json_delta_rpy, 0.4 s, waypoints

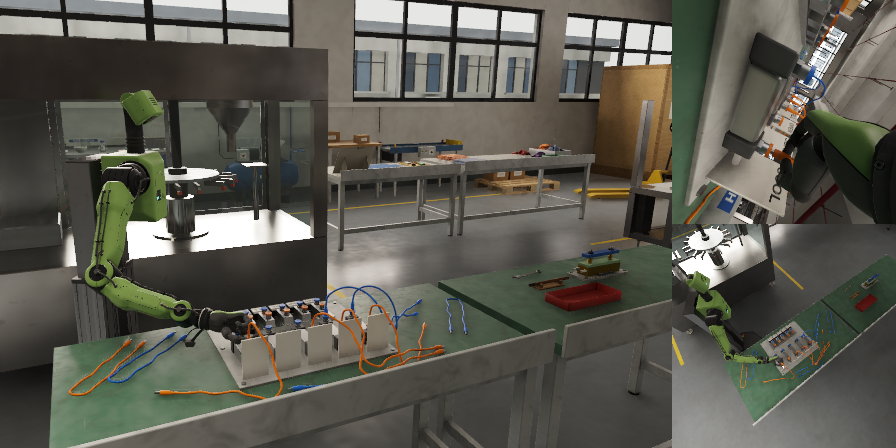R 572 -514 945, 70 -69 -17, 70 71 1, 0, tips 16 39 105, 18 58 108, 7 45 63, -10 43 56. Base. Camera 909 -1873 1629, -7 97 -24, 100 8 1

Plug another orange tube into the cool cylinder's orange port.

{"arm": {"position": {"x": -5.3, "y": -4.0, "z": -16.7}, "rotation": {"roll": 0.0, "pitch": 1.7, "yaw": -0.9}, "thumb": {"thumb_x": 7.1, "thumb_y": 26.0, "thumb_z": -19.7}, "index": {"index_x": 6.2, "index_y": -26.9, "index_z": -21.6}, "middle": {"middle_x": 0.0, "middle_y": 0.1, "middle_z": 0.0}, "ring": {"ring_x": 0.0, "ring_y": 0.0, "ring_z": -0.1}}, "base": {"forward": -0.2, "left": 0.0, "turn_left": 0.1}}
